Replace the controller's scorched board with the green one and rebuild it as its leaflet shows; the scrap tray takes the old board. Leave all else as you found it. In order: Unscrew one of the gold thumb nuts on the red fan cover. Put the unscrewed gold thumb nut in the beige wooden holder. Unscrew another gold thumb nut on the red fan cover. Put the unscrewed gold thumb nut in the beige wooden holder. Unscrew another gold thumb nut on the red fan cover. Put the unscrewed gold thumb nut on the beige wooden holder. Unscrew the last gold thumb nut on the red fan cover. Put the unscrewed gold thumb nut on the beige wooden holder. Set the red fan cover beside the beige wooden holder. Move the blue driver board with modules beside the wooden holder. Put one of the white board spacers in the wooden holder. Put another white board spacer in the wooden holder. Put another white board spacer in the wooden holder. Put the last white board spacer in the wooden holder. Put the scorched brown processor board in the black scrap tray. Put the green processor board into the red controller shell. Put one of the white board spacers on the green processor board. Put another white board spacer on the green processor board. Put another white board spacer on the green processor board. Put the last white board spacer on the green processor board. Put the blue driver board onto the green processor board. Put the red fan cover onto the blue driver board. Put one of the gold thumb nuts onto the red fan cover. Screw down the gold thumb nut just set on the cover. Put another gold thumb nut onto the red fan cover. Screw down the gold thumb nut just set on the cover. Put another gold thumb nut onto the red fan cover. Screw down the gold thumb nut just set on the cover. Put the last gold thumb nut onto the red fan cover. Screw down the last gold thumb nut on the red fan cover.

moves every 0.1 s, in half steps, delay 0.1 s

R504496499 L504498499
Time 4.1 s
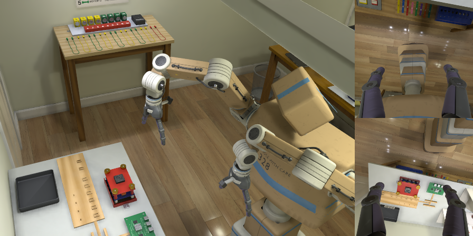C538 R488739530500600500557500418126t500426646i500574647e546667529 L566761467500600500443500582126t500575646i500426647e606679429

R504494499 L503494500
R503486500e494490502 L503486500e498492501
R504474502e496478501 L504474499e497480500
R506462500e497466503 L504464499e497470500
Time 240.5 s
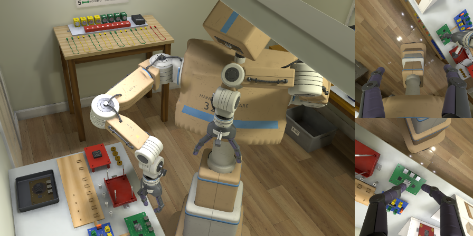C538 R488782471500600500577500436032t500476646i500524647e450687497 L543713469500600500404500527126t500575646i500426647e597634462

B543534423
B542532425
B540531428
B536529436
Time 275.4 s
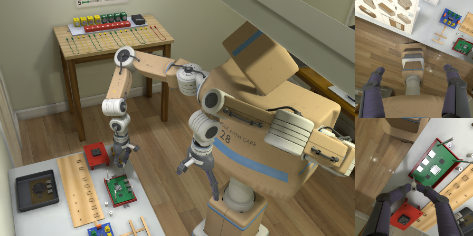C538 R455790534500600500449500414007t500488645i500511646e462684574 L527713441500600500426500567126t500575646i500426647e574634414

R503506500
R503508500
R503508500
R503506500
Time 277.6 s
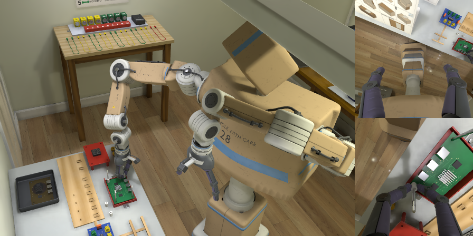C538 R455808534500600500449500414007t500489645i500512646e458692565 L527713441500600500426500567126t500575646i500426647e574634414

hold
hold
Rt500505498i500492497
Rt500500499i500499500
Rt500498500i500502500
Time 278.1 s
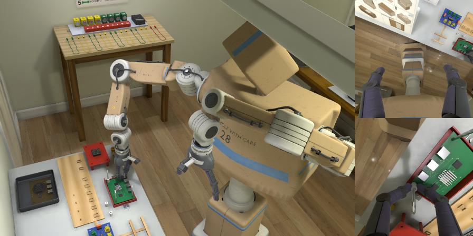C538 R455808534500600500449500414007t500488645i500512646e458692565 L527713441500600500426500567126t500575646i500426647e574634414

Rt500496500i500504500
Rt500493500i500507499
Rt500493501i500507500
Rt500496500i500505500
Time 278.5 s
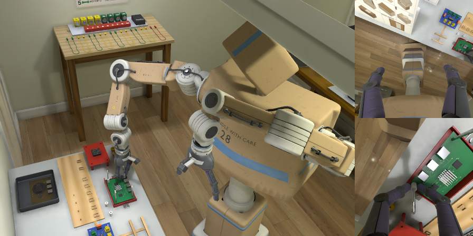C538 R455808534500600500449500414018t500482645i500517646e458692565 L527713441500600500426500567126t500575646i500426647e574634414

Rt500499500
R503486500
R503466500
R503444500
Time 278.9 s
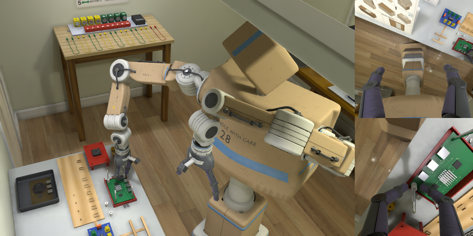C538 R455806533500600500449500414024t500480645i500520646e459690567 L527713441500600500426500567126t500575646i500426647e574634414

R503428500
R502424499
R500426494
R494440478502488499500
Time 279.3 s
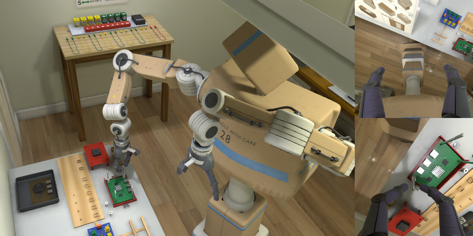C538 R455791533500600500449500414024t500480645i500520646e462684574 L527713441500600500426500567126t500575646i500426647e574634414

R487464455502466499500
R480484432502446499500
R472494410501432502500e459508417
R471496403501428502500
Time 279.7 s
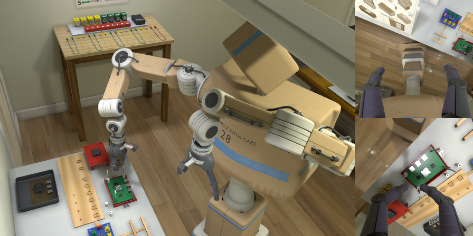C538 R451785522501600500477500403024t500480645i500520646e456685562 L527713441500600500426500567126t500575646i500426647e574634414

R469494402500428500500
R473500409500432500500
R479508428498442501500
R486524451498462501500
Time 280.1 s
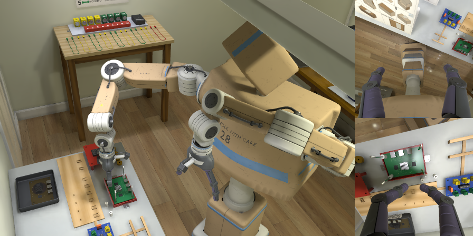C538 R444786501501600500529500404024t500480645i500520646e451687544 L527713441500600500426500567126t500575646i500426647e574634414

R494550476500484503500
R501564492
R503562500498500501500
R504544502
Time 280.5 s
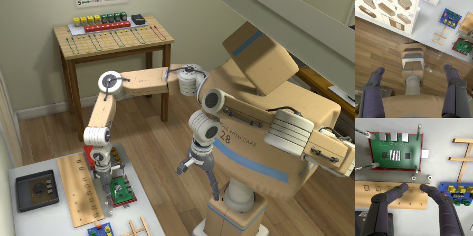C538 R442797496500600501541500409024t500480645i500520646e451694536 L527713441500600500426500567126t500575646i500426647e574634414

R504518502
hold
hold
R500514500e501506486
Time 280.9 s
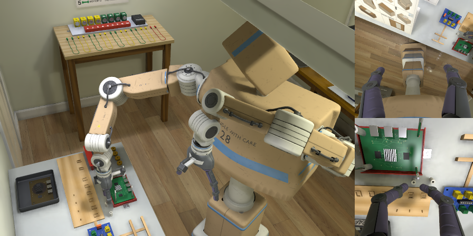C538 R442802496500600500541500409024t500480645i500520646e452695536 L527713441500600500426500567126t500575646i500426647e574634414

R497532500
R497530500
R501524502
R503520500
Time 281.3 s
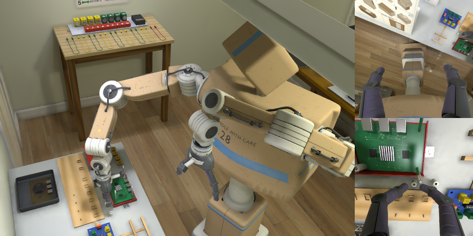C538 R441808496500600500541500409024t500480645i500520646e453699532 L527713441500600500426500567126t500575646i500426647e574634414

R504516502
R503508500
hold
hold
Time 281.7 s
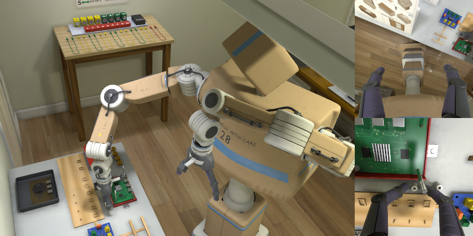C538 R441812496500600500541500409024t500480645i500520646e453701531 L527713441500600500426500567126t500575646i500426647e574634414

hold
Rt500504500i500496500
hold
Ri500496500
Rt500504500i500495500
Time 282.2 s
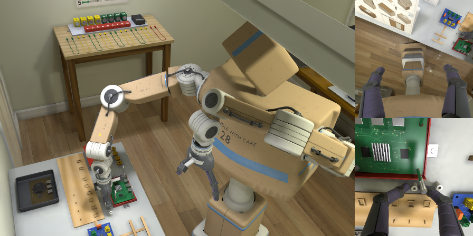C538 R441812496500600500541500409017t500483645i500517646e453701532 L527713441500600500426500567126t500575646i500426647e574634414

hold
Rt500504500i500495500
Rt500504500i500495500
Rt500499500i500499500
Rt500503498i500494497
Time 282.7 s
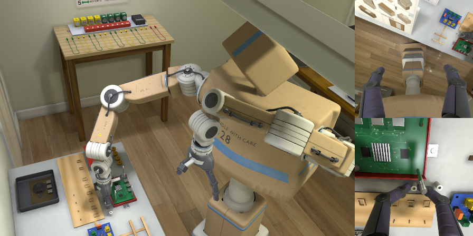C538 R441812496500600500541500409009t500487646i500513647e453701532 L527713441500600500426500567126t500575646i500426647e574634414

Rt500507497i500488495
Rt500511496i500485493
Rt500510496
Rt500510496
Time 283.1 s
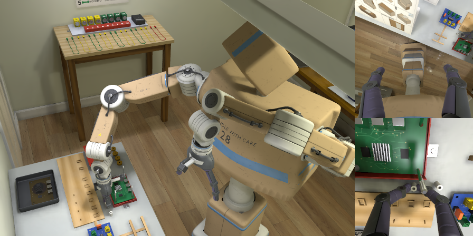C538 R441812496500600500541500409007t500488645i500511646e453701532 L527713441500600500426500567126t500575646i500426647e574634414

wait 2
R503476500
R503454500
R503430500
R504412502
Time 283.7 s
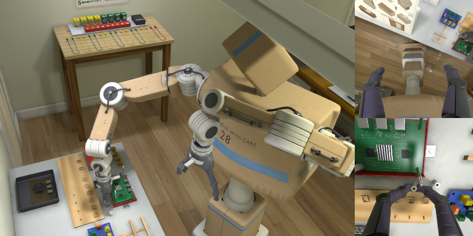C538 R441805496500600500541500409007t500488645i500512646e452696535 L527713441500600500426500567126t500575646i500426647e574634414

R511410504502498499500
R522418507503490500500
R543446516503458500500e497466524
R565472525502424499500e500478524
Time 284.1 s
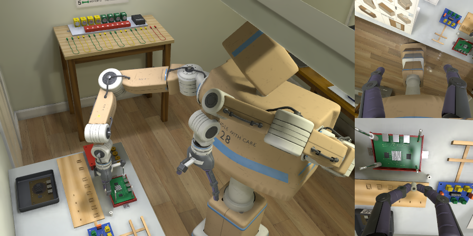C538 R444788497499600500548501412007t500488645i500512646e450687542 L527713441500600500426500567126t500575646i500426647e574634414

R582488532502408499500e503492527
R590496536502406499500e503498521
R579498529502420499500
R561500524500438497500
